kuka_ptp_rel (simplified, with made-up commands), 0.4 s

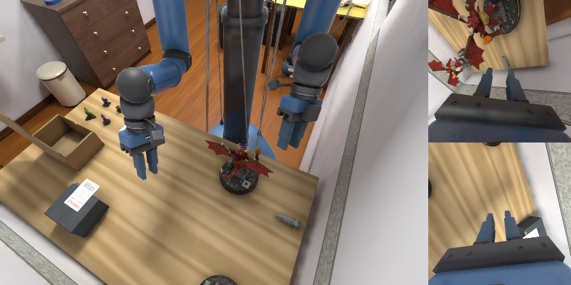R joints 0 2 120 0 -93 123, 528 -215 193, 48 0 -88, 74 -54 41, 24. L joints -12 -12 140 0 -97 46, 420 148 221, 50 -9 -86, -47 81 -36, 32. Torso joints 729. Base. Camera 751 13 687, -55 -11 -83, -13 99 -4

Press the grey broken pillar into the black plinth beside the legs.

R: PTP_REL {A1 -0.01, A2 -0.15, A3 0.28, A4 -0.01, A5 -0.06, A6 0.01}
L: PTP_REL {A1 3.24, A2 16.09, A3 -16.70, A4 -0.65, A5 -2.87, A6 11.32}
